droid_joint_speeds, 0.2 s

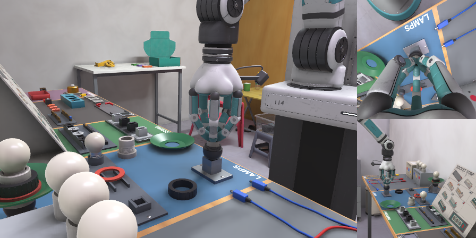R joints 10 9 127 0 44 -8, 456 -67 95, 0 0 -100, 100 -4 0, 7, tips 0 -12 146, 11 -4 146, 7 9 146, -6 9 146, -10 -4 146. Torso joints 619. Camera 928 259 289, -71 -64 -28, -67 74 2

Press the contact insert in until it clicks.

[0.00, 0.07, 0.02, 0.00, -0.10, 0.00, 1.00, 0.000, 0.000, 0.000, 0.006, -0.003, 0.005, 0.006, 0.006, 0.008, -0.006, 0.006, 0.008, -0.009, -0.001, 0.005, -0.001]
